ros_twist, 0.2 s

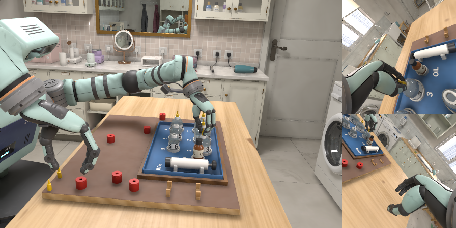R 524 -331 188, 0 0 -100, 97 26 0, 35, tips 13 16 104, 18 63 105, 3 63 105. L 715 93 97, 5 -3 -100, -82 56 -6, 1, tips 12 -32 104, 18 -50 105, 3 -41 104. Base. Camera 751 -708 425, -16 93 -33, 98 18 4

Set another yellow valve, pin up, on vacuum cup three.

right_twist: {linear: {x: 0.000, y: 0.000, z: 0.000}, angular: {x: 0.00, y: 0.00, z: 0.00}}
right_gripper: {position: 0.035}
right_thumb: {thumb_x: 0.000, thumb_y: 0.000, thumb_z: 0.000}
right_index: {index_x: 0.000, index_y: 0.000, index_z: 0.000}
right_middle: {middle_x: 0.000, middle_y: 0.000, middle_z: 0.000}
left_twist: {linear: {x: 0.000, y: 0.000, z: 0.000}, angular: {x: 0.00, y: 0.00, z: 0.00}}
left_gripper: {position: 0.003}
left_thumb: {thumb_x: -0.001, thumb_y: 0.017, thumb_z: 0.003}
left_index: {index_x: 0.001, index_y: -0.015, index_z: 0.001}
left_middle: {middle_x: 0.000, middle_y: -0.007, middle_z: 0.001}
cmd_vel: {linear: {x: 0.000, y: 0.000}, angular: {z: 0.00}}
